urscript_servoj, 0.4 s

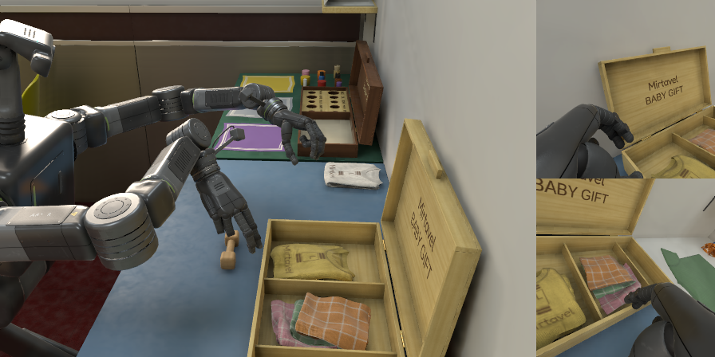R joints 108 12 -86 97 -117 115 -47, 531 -31 946, 17 9 -98, 59 -80 3, 96, tips 15 -12 123, 24 105 124, 7 106 125, -10 40 66, -21 39 60. L joints 95 55 -74 84 109 -36 9, 658 204 1014, 21 -63 -75, -88 21 -42, 37, tips 15 -21 124, 24 -73 125, 6 -73 125, -10 -41 66, -21 -39 60. Torso joints 183. Base. Camera 671 -940 1561, -8 88 -47, 100 8 -1
servoj([1.8884, 0.2166, -1.5036, 1.6967, -2.0339, 2.0142, -0.8226]) # right
rq_move(0) # right
set_thumb([0.015, -0.012, 0.123]) # right
set_index([0.024, 0.105, 0.124]) # right
set_middle([0.007, 0.106, 0.125]) # right
set_ring([-0.010, 0.040, 0.066]) # right
set_little([-0.021, 0.039, 0.060]) # right
servoj([1.6619, 0.9600, -1.2834, 1.4656, 1.9029, -0.6222, 0.1598]) # left
rq_move(158) # left
set_thumb([0.015, -0.021, 0.124]) # left
set_index([0.024, -0.073, 0.125]) # left
set_middle([0.006, -0.073, 0.125]) # left
set_ring([-0.010, -0.041, 0.066]) # left
set_little([-0.021, -0.039, 0.060]) # left
set_torso([0.183])
set_base([0.000, 0.000, 0.0000])

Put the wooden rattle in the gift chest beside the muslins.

servoj([1.9926, -0.0297, -1.6748, 1.4430, -1.7412, 2.0148, -0.5213]) # right
set_index([0.024, 0.105, 0.125]) # right
set_middle([0.007, 0.105, 0.125]) # right
servoj([1.5470, 0.9667, -1.0985, 1.2738, 2.1807, -0.7517, -0.2357]) # left
rq_move(157) # left
set_ring([-0.010, -0.040, 0.066]) # left
set_little([-0.022, -0.039, 0.059]) # left
set_base([0.000, 0.000, -0.0002])
